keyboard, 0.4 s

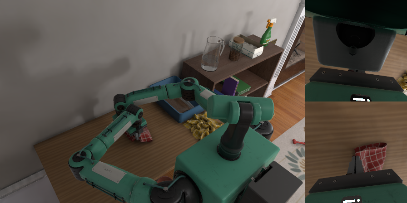R -120 1088 999, 8 99 7, 77 -10 63, 2. L -42 1086 924, 8 99 6, 78 -10 62, 2. Base. Camera 1158, 3 66 75, 100 -4 0

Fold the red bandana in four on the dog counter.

R> d5 r14 w3 L> d5 r15 w3 i1 j1 x2
